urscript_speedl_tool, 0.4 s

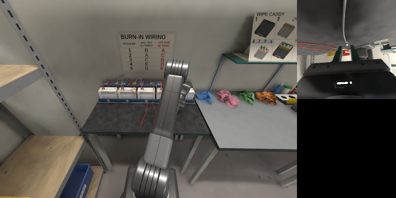R 169 584 571, -48 63 -60, 78 0 -62, 26. Base. Head 3 38. Camera 623, 0 62 79, 100 0 0

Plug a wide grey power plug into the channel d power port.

speedl(in_tool([0.012, 0.007, 0.069, 0.15, -0.15, 0.12]), a=5)
rq_move(194)
set_base([0.000, 0.000, 0.000])
set_head([0.00, 0.00])
